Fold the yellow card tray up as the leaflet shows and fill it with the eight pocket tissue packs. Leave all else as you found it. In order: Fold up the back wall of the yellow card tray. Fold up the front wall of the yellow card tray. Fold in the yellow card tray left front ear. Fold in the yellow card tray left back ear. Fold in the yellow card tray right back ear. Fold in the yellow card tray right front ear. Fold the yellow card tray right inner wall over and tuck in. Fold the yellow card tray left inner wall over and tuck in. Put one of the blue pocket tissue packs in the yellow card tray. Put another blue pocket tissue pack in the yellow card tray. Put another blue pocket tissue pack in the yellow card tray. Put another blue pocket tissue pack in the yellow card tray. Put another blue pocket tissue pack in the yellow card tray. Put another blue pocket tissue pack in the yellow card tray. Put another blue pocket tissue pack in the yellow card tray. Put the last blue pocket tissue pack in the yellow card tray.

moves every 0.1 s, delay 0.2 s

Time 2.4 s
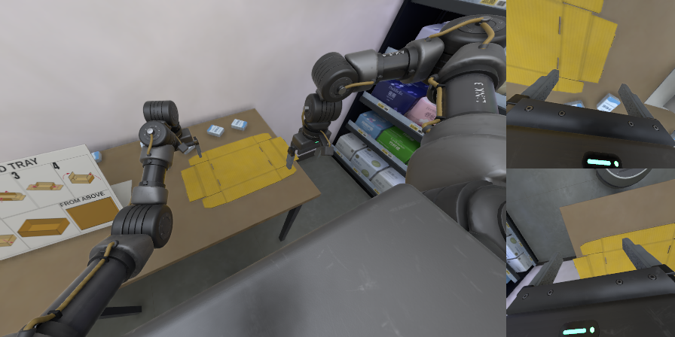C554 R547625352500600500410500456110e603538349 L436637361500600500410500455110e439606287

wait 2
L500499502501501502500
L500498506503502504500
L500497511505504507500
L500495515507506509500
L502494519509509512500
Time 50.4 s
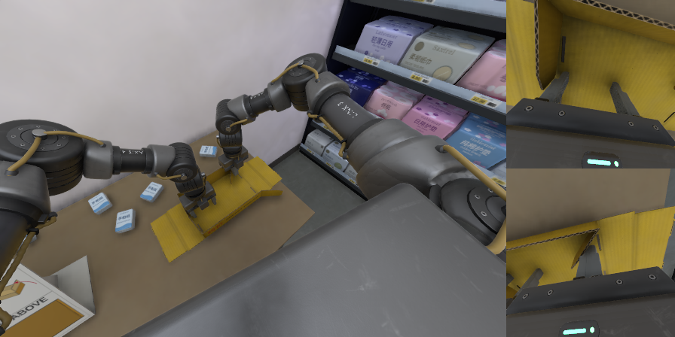C553 R485660365499600501577500564000e537558360 L454667325500600501578500563076e414559301

R556499500
R559500488
R558501480e554495498
R555502472e552496495
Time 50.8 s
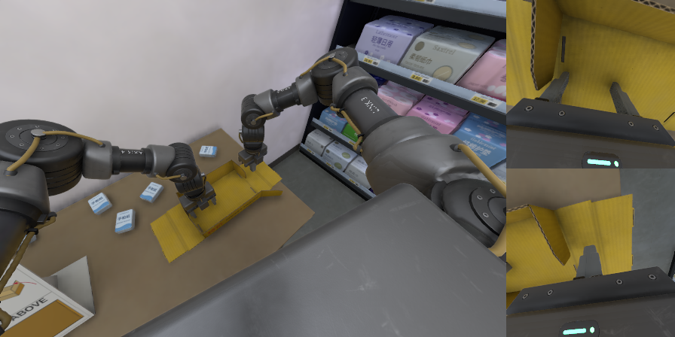C554 R502659368499600500577500564000e555556363 L454667325500600501578500563076e414559300

R550502467e547497493
R544501462
R538501459
R527501458
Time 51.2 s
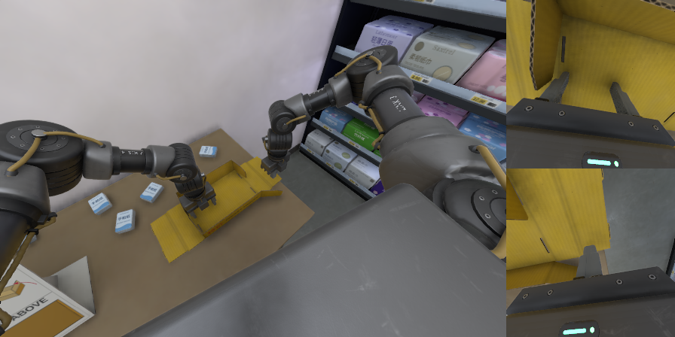C554 R523660360499600501577500564000e575555361 L454667325500600501578500563076e413560300

R513502461
R491506470
R474509482
R462509505e457504509
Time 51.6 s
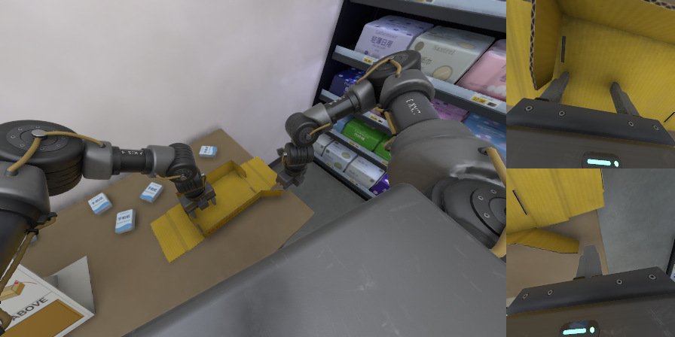C553 R537659342499600501577500564000e585556359 L454667325499600501578500563076e413560300

R461506527
R464501542
R468498545
R465496534
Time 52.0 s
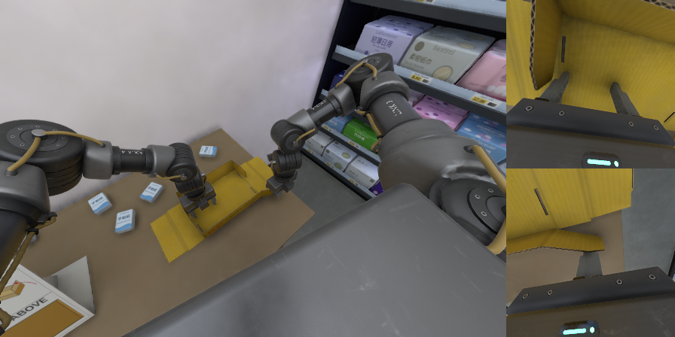C553 R526662341500600500577500564000e572558362 L454667325500600501578500563076e414559300

R460496519
R456496500
R457497487
R464500477e460501498
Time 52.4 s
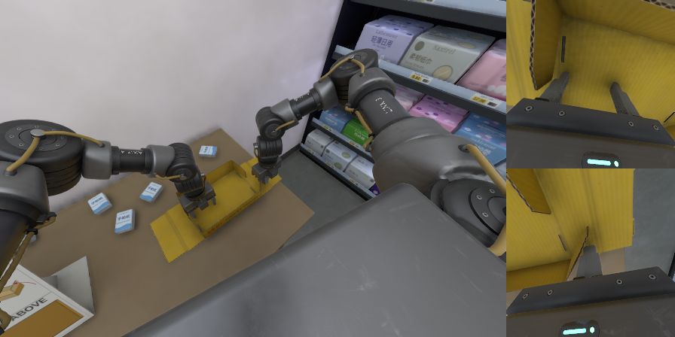C554 R513660353500600500577500564000e562557362 L454667325500600501578500563076e413559300

R473503473
R484505472
R492506473
R499506478
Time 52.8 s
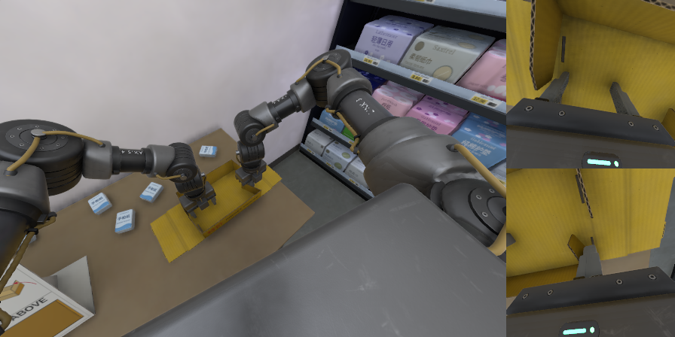C553 R499660346500600500577500564000e548557362 L454667325500600501578500563076e414559300

R503506483
R503506491
R502506498
R500505511
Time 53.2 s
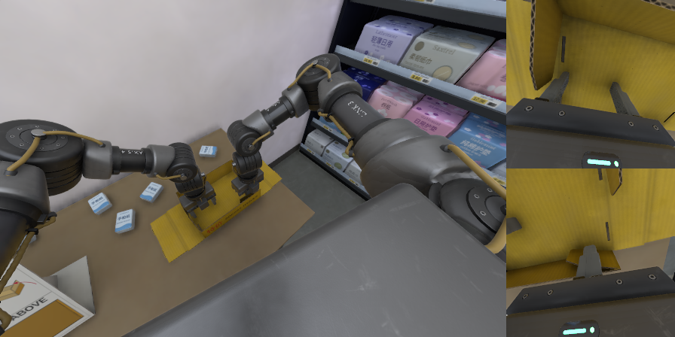C553 R498660337500600501577500564000e543559361 L454667325500600501578500563076e414559300

R501503524
R509501536
R519500541
R526499544
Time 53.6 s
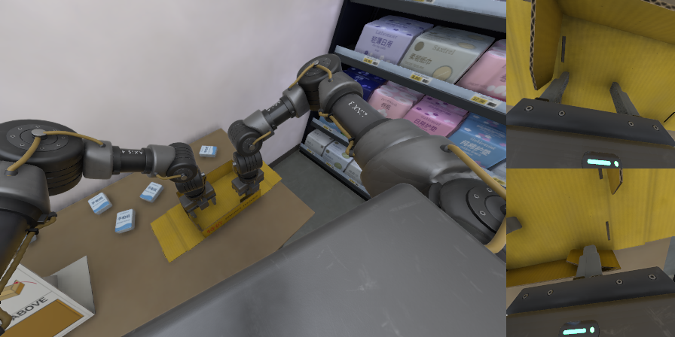C553 R498660339499600500577500564000e545559362 L455667325500600501578500563076e414559301

R526499545
R522499539
R518500531e519494500
R521502532e518495500
